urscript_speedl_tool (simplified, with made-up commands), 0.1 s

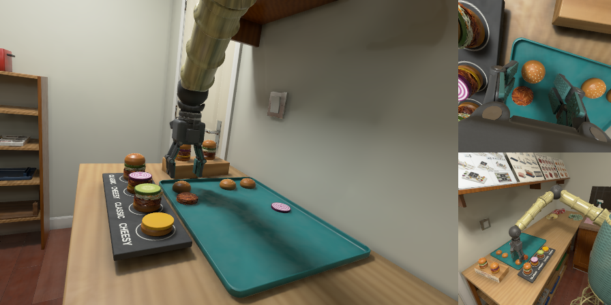R -102 218 697, 0 100 0, 88 0 47, 69. Base. Camera 285, 3 21 98, 99 -14 0

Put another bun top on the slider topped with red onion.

speedl(in_tool([0.002, 0.002, 0.007, 0.04, 0.00, -0.02]), a=5)
rq_move(97)
set_base([0.000, 0.000, 0.00])
